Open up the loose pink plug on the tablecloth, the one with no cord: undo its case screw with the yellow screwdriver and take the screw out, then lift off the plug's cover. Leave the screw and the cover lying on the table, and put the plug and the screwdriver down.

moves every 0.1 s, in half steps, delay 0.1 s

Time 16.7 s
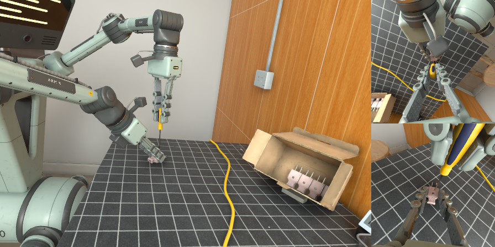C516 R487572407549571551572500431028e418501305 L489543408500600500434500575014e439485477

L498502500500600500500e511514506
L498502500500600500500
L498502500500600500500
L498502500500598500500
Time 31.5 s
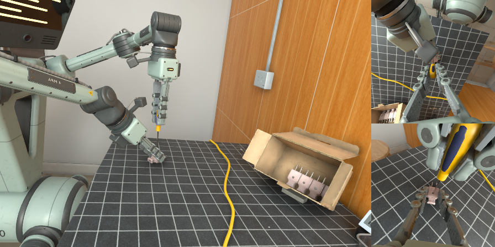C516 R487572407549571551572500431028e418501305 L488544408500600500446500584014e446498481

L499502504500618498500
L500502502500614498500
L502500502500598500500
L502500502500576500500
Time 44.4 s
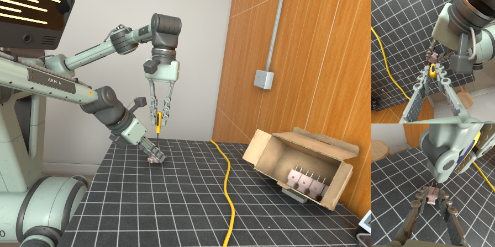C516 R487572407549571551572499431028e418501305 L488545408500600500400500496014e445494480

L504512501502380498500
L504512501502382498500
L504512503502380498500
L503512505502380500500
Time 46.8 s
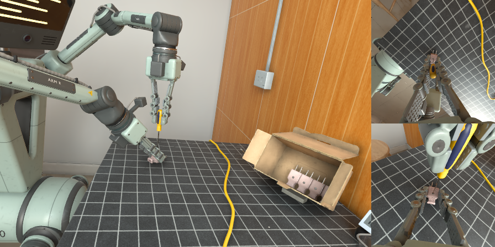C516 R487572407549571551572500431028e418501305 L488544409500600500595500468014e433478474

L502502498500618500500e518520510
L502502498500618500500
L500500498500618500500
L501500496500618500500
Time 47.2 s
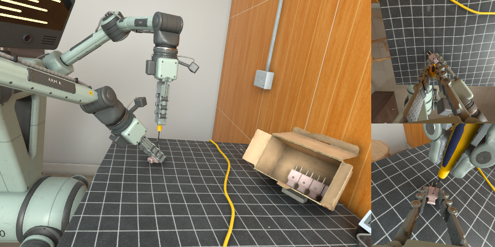C516 R487572407549571551572500431028e418501305 L489544409500600500523500403014e438483477

L501502496500618500500
L498502498500618500500
L498500498500616500500e509516506
L498500498500618500500
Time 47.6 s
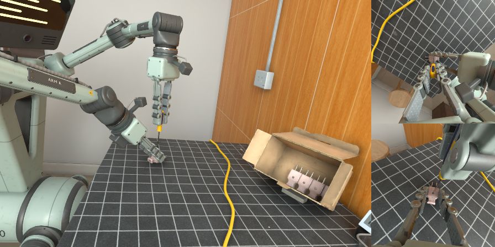C516 R487572407549571551572500431028e418501305 L489544408500600500438500421014e441489479

L498500498500618500500
L498502500500618500500
L498500500500618500500
L498502502500618500500
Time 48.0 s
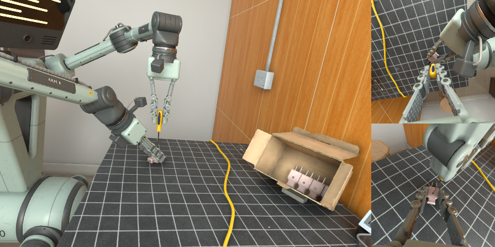C516 R487572407549571551572500431028e418501305 L488544408500600500400500499014e444493480

L498502502500618500500
L498500502502618500500e503512505
L498500502502618500500
L498500502500618500500
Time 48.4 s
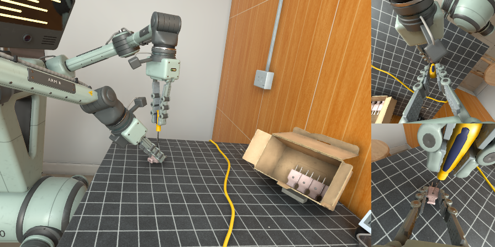C516 R487572407549571551572500431028e418501305 L488544408500600500437500578014e446497481

L500502502500618500500
L500500502500618500500
L500500502500614500500
L502500502500598500500
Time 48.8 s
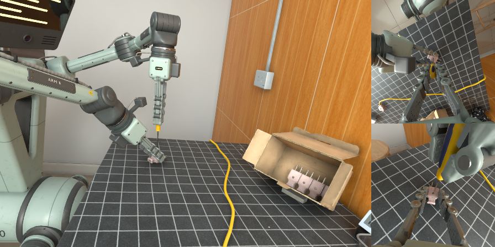C516 R487572407549571551572500431028e418501305 L487544408500600500521500598014e448501482

L502502502500576500500
L502500500502544500500
L500500500
hold
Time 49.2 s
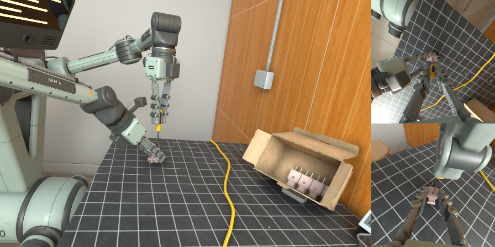C516 R487572407549571551572500431028e418501305 L488544409500600500563500578014e449503481

hold
L500502500498500500500
L500504500
L502506500
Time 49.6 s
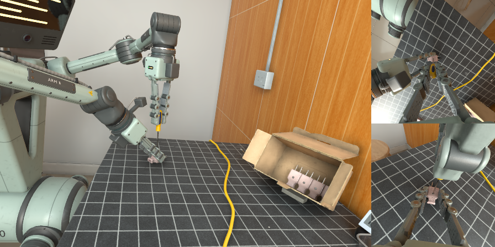C516 R487572407549571551572500431028e418501305 L488544409500600500563500578014e449503482

L500506500
L500508500
L500510500
Le500500502
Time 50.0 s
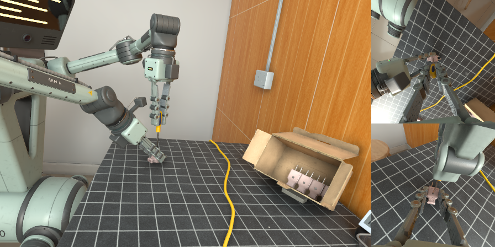C516 R487572407549571551572500431028e418501305 L488545409501600500563500578014e449504482

hold
hold
L500512498500472500500
L500512498500442500500
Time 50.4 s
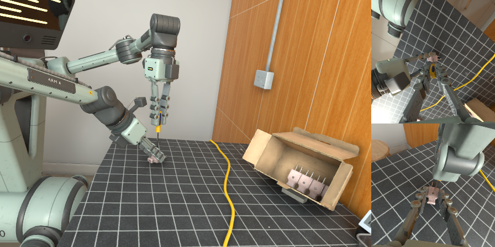C516 R487572407549571551572500431028e418501305 L488545409501600500563500578014e449503482

L500512498500414502500
L500510498500392502500
L501510496500382502500e495486497
L503512496500380502500e492482498
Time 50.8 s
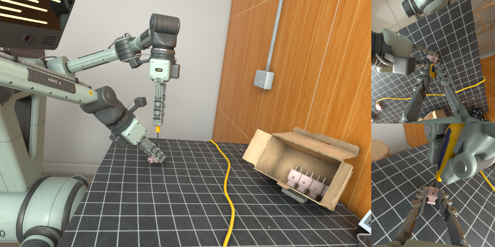C516 R487572407549571551572500431028e418501305 L487545408501600500507500600014e448501482

L503512496500382500500
L503512496500380500500
L505510497500380500500
L504510499498380500500
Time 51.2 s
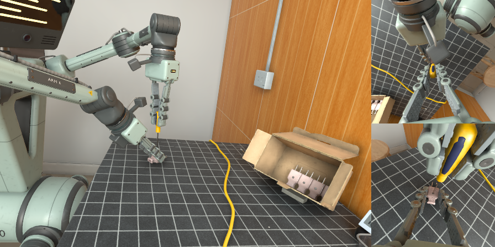C516 R487572407549571551572500431028e418501305 L488545408500600500419500559014e446497481

L504510499498380500500
L504510499500380500500e488480498
L504512499500380500500e489478492
L504512501500382500500e489480496
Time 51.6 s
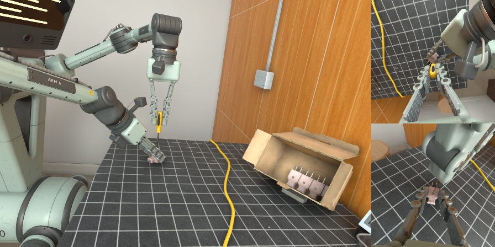C516 R487572407549571551572500431028e418501305 L488545408500600500404500474014e444493480

L504510501500382500500
L504510503500380500500
L504510503500380500500
L502510502500380500500
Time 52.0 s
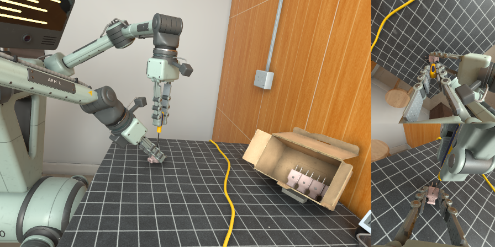C516 R487572407549571551572500431028e418501305 L489545408500600499450499413014e442489479

L502510502502380500500e484474491
L500510502502382500500e480472488
L500510502500380500500e480474488
L500510502500380500500e480476486
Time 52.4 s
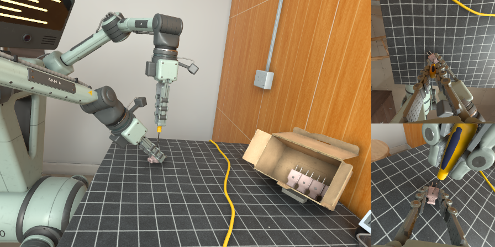C516 R487572407549571551572500431028e418501305 L489545409500600499547499412014e438483478

L500510500502382500500
L498510500502380500500
L498510500500380500500
L498510500500384500500
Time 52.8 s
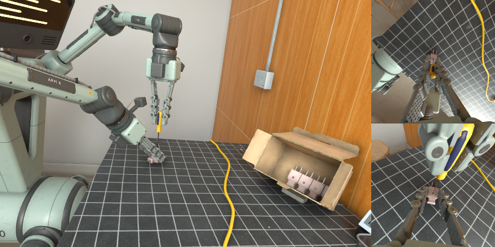C516 R487572407549571551572500431028e418501305 L488545409500600499598500482014e434478474

L498510498502400500500
L500510498502422500500
L500510500500456500500
hold
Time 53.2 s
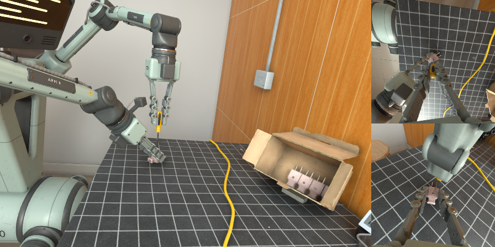C516 R487572407549571551572500431028e418501305 L488545409500600499590500543014e430474470

hold
hold
L502498500
L502484500502502498500
L499466504501510494500
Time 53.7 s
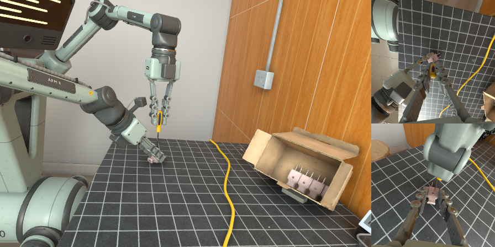C516 R487572407549571551572500431028e418501305 L488544409500600499588500548014e429474470

L498464508502522488500
R502500500 L499484516506540479500
R502498500 L496506520510556471500e463462531
R502492498497494495500 L495518524515566466500
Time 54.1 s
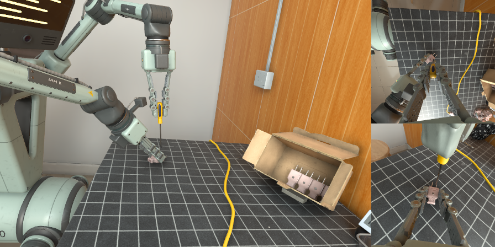C516 R487572407549571551572500431028e418501305 L488539411510600501594491532014e425469473

R502484498491486486500 L497524526520570463500
R507482497480474469500 L495526525526570464500
R513484495469460453500 L495526525531566465500
R522488490463452442500 L494526527538564465500e473482513
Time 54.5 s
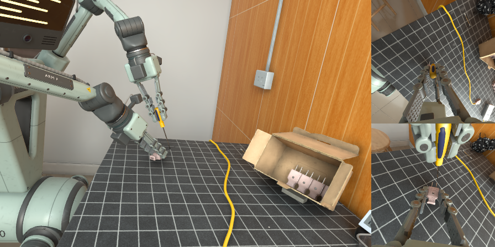C516 R488569406552569551579485440028e416500305 L487544416537593503591464478014e416462480

R529492487458450436500 L494528527542562466500e492494521
R534494484452450435500 L495528525546560466500e503500517
R538498481448452434500 L497526526549556467500e509504508
R540498482446456434500 L495526524556552466500e515510497
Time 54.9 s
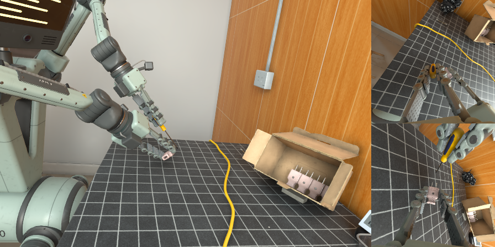C516 R495567403563557552571430491028e415501304 L485551423565575506552461424014e413459483

R538500483446458434500 L495526524557548469500e518514489
R534498484444460434500 L496520522553538472500e516512481
R529498487442464433500 L498516518544528476500
R520500490440466435500 L500510510527518485500
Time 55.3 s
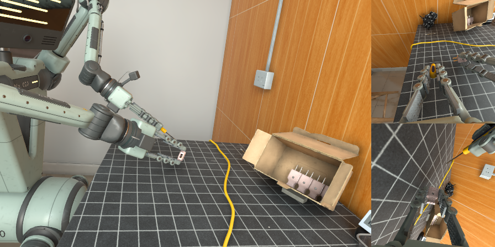C516 R503567400573544552524412542028e416506302 L484556428583555508517490402014e416462482

R512500492438468434500 L499504504514508493500
R505500497439474437500 L500502502507502497500
R502500500442478442500
R500502502447482449500
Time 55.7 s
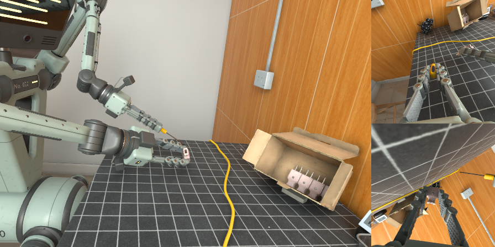C516 R506567399580531552473442577028e417511301 L484557429586550509510500401014e416462477

R500504500452484454500e511510504 L500500502
R500506500459488459500
R500506500464492466500 L500500500
R500506500473494474500
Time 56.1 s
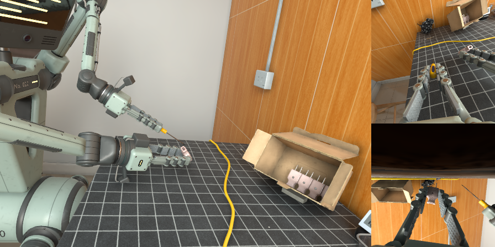C516 R506568399583521551451484586028e420512302 L484557429586550509510500401014e416462477

R500504500481496484500
R500502500491498492500
hold
hold
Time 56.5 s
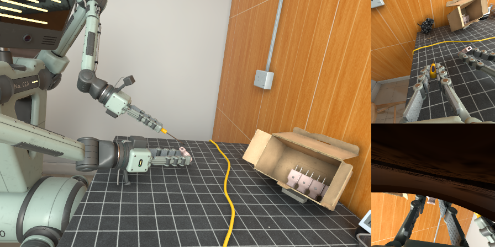C516 R505568399584518551448500585028e422512304 L484557429586550509510500401014e416462477

R500492500512502511500 L500508500
R500484500524506523500 L500518500
R500478498541510541500 L498530500
R500478500556514554500 L494538499e532524492
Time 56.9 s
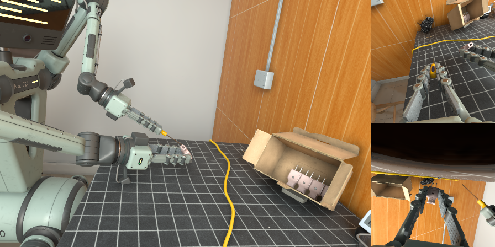C516 R506567399583520551450488586028e420511303 L484559429586550509510500401014e417463476

R500484500565520562500 L490540498500502500500e541532500
R500492502568526567500 L490538500e537530499
R495498503568528569500 L490542500e538534506
R491504504566532568500 L492536498e538538512
